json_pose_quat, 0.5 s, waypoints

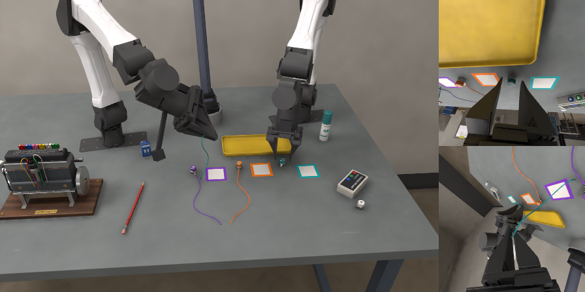R 317 -43 154, 4 84 -53, -55 -43 -72, 5. L 272 161 25, 37 -19 -91, 46 89 0, 36. Camera 1022 -174 656, -79 16 -59, 21 98 -1
{"right": {"position": [0.317, -0.043, 0.154], "rotation": [0.467, -0.837, 0.259, 0.121], "gripper": 0.005}, "left": {"position": [0.272, 0.161, 0.025], "rotation": [0.205, 0.231, 0.950, -0.048], "gripper": 0.036}}

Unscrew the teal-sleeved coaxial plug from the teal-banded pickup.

{"right": {"rotation": [0.468, -0.836, 0.259, 0.121], "gripper": 0.003}, "left": {"position": [0.311, 0.196, 0.084], "rotation": [0.198, 0.290, 0.934, -0.059], "gripper": 0.066}}
